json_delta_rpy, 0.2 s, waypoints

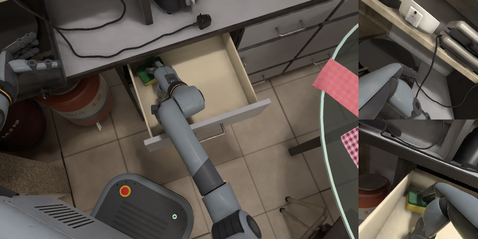R 515 125 31, -9 32 -94, 75 65 15, 96, tips 17 -13 122, 29 106 123, 6 107 125, -13 40 67. L 399 357 280, 83 -38 -40, -31 -92 23, 96, tips 17 13 122, 29 -106 124, 6 -107 125, -18 -107 121. Camera 239 -101 947, 22 11 -97, 44 -90 -1

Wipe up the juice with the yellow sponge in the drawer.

{"right": {"position": {"x": -0.4, "y": 0.0, "z": -2.7}, "rotation": {"roll": -0.4, "pitch": 0.6, "yaw": 0.1}, "thumb": {"thumb_x": 0.0, "thumb_y": 0.3, "thumb_z": 0.1}, "index": {"index_x": 0.0, "index_y": -0.3, "index_z": 0.1}, "middle": {"middle_x": 0.0, "middle_y": 2.0, "middle_z": 0.1}, "ring": {"ring_x": 0.1, "ring_y": 0.1, "ring_z": 0.1}}, "left": {"position": {"x": 0.6, "y": 0.2, "z": -0.2}}}
